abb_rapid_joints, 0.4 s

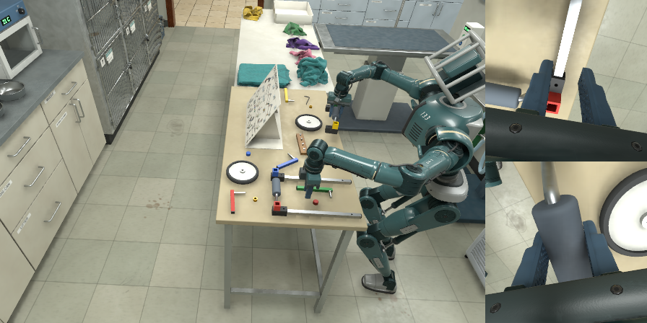R joints 89 41 -81 102 -90 99 -35, 461 -171 934, 0 -1 -100, 100 10 0, 35. L joints 109 60 -109 73 -80 91 -153, 511 447 952, 0 0 -100, -27 96 0, 28. Torso joints 328. Base. Camera 519 1388 1882, 20 -73 -66, -96 -29 4
T_ROB_R: MoveAbsJ [88.7,41.0,-81.1,101.6,-89.9,98.6,-35.2], vmax, fine, tool0;
T_ROB_R: g_MoveTo 35.1;
T_ROB_L: MoveAbsJ [109.3,60.1,-108.9,73.3,-80.5,90.8,-152.8], vmax, fine, tool0;
T_ROB_L: g_MoveTo 28.1;
Set_torso [327.7];
Set_base [0.0,0.0,0.0];

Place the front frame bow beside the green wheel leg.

T_ROB_R: MoveAbsJ [90.1,23.4,-80.7,100.8,-88.6,99.5,-15.4], vmax, fine, tool0;
T_ROB_R: g_MoveTo 1.2;
T_ROB_L: MoveAbsJ [109.3,60.2,-108.9,73.4,-80.5,90.7,-152.7], vmax, fine, tool0;
Set_base [0.1,-0.1,0.0];
